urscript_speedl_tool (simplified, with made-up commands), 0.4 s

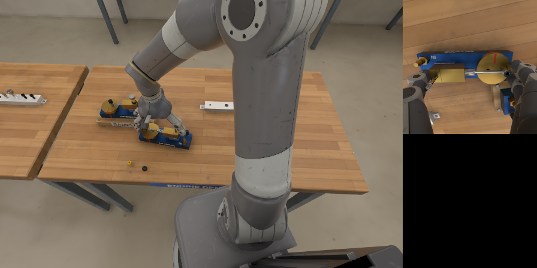R -157 649 441, 0 100 0, -96 0 28, 150, tips 0 -87 176, 30 86 178, 0 86 178, -30 124 157. Base. Camera 720, 0 85 53, 100 0 0

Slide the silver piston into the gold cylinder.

speedl(in_tool([0.000, 0.001, 0.002, 0.00, 0.00, 0.00]), a=5)
rq_move(57)
set_thumb([0.000, 0.044, 0.009])
set_index([0.000, -0.035, 0.009])
set_middle([0.000, -0.037, 0.009])
set_ring([0.000, -0.016, 0.014])
set_base([0.000, 0.000, 0.000])
